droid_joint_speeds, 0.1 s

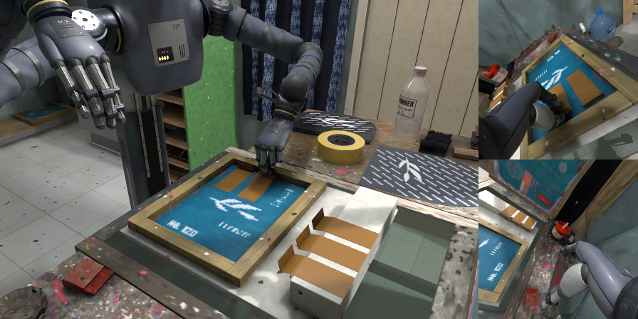R joints 48 69 -7 115 73 -103 27, 463 -398 338, 0 0 -100, 100 0 0, 96, tips 15 -12 123, 21 106 124, 4 106 125, -13 107 122, -28 104 102. L joints 63 35 -79 102 80 -55 -21, 469 16 52, 0 0 -100, -13 99 0, 0, tips 14 -38 124, 24 -50 125, 5 -49 125, -10 -43 56, -22 -42 51. Torso joints 707. Base. Camera 999 -634 538, -61 63 -48, 72 69 -1

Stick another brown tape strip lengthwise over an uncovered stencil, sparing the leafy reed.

[0.00, 0.00, 0.00, 0.00, 0.00, 0.00, 0.00, 0.00, 0.000, 0.000, 0.000, 0.000, 0.000, 0.000, 0.000, 0.000, 0.000, 0.000, 0.000, 0.000, 0.000, 0.000, 0.000, 0.04, 0.01, 0.02, 0.03, 0.02, -0.04, 0.03, 1.00, 0.000, 0.056, 0.020, 0.005, -0.030, 0.010, 0.000, -0.030, 0.015, 0.000, 0.000, 0.000, 0.000, 0.000, 0.000, 0.000, 0.000, 0.000, 0.00]
